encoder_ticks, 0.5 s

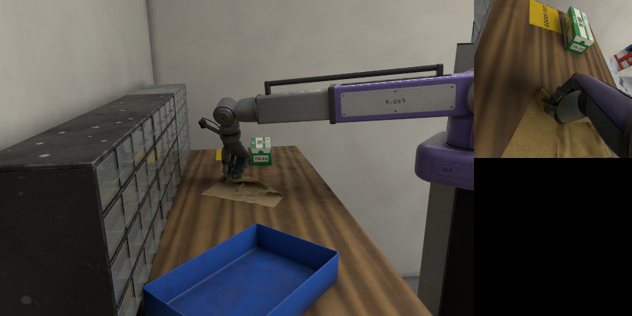R joints 65 85 176 -22 -84 109, 283 -645 37, 29 -8 -95, -94 -19 -27, 0, tips 17 46 121, 21 60 122, 3 50 124, -13 49 119, -27 52 106. Torso joints 673. Camera 1093 163 423, -70 -66 -28, -68 73 -3
2787,3017,176,1794,1089,3291,0,17,46,121,21,60,122,3,50,124,-13,49,119,-27,52,106,673

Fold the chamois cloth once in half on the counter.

2789,3003,178,1794,1102,3294,0,17,60,115,21,55,121,4,43,121,-13,50,119,-27,52,106,673
